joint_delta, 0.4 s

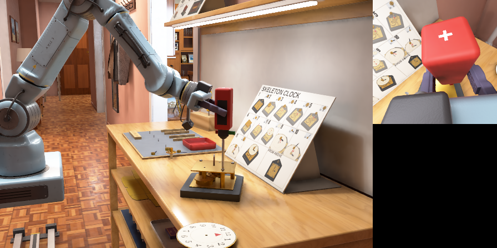R joints 19 29 -14 113 13 -33 12, 602 -334 235, 74 -55 -38, -60 -80 1, 41. Torso joints 504. Base. Camera 171 -1254 387, 32 93 -19, 94 -33 0

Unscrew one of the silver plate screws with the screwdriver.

R499500499498498509497490
